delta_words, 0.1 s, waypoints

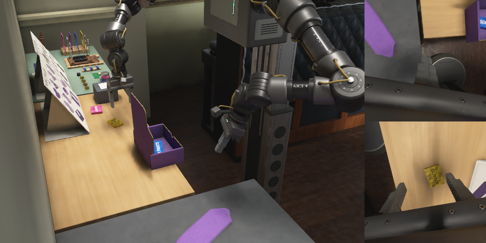R -282 750 1560, -1 100 -5, -84 -3 -55, 80. L 117 688 1074, -41 91 2, -8 -6 99, 0. Base. Camera 1650, 0 48 88, 100 1 0

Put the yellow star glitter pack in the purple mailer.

R left 38 down 31 away 17 tipaway 3 ccw 5 L right 0 B500500500
